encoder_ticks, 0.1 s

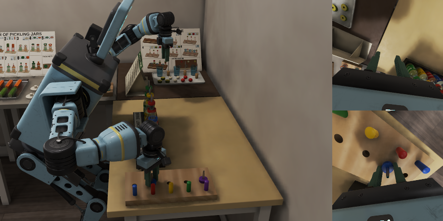R joints 128 85 -95 119 -90 90 -108, 410 -431 42, -1 0 -100, -61 -79 1, 31. L joints 149 62 -82 105 111 -114 69, 450 339 260, 0 -1 -100, 34 -94 1, 42. Torso joints 296. Base. Camera 466 -1449 861, -1 89 -46, 100 1 1
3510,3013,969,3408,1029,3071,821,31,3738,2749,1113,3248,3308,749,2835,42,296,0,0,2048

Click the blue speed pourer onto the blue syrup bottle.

3536,3004,1008,3409,1063,3125,833,0,3738,2750,1113,3248,3308,749,2835,42,296,0,0,2048
